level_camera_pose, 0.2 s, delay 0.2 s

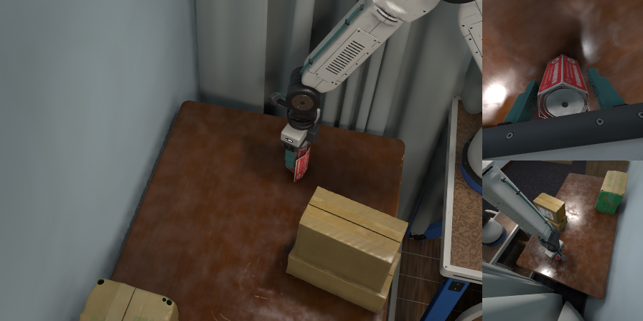R 142 1222 952, 0 100 0, 51 0 86, 70. Camera 1272, 0 80 60, 100 0 0
R536806488500600500551500586070

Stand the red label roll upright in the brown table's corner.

R536806488500600500551500586064
